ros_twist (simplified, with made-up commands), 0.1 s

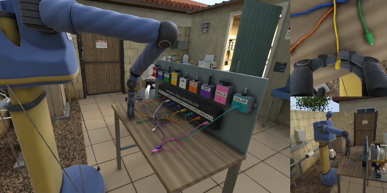R 532 -50 17, 0 0 -100, -39 -92 0, 4, tips 0 -16 158, 15 8 160, -15 14 160. Base. Camera 278 -1074 550, 31 89 -33, 94 -33 2

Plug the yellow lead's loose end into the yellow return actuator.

twist: {linear: {x: -0.195, y: 0.050, z: 0.089}, angular: {x: -0.07, y: 0.01, z: -0.59}}
gripper: {position: 0.000}
thumb: {thumb_x: 0.000, thumb_y: 0.009, thumb_z: -0.009}
index: {index_x: 0.000, index_y: 0.000, index_z: 0.000}
middle: {middle_x: 0.000, middle_y: -0.010, middle_z: -0.009}
cmd_vel: {linear: {x: 0.000, y: 0.000}, angular: {z: 0.00}}
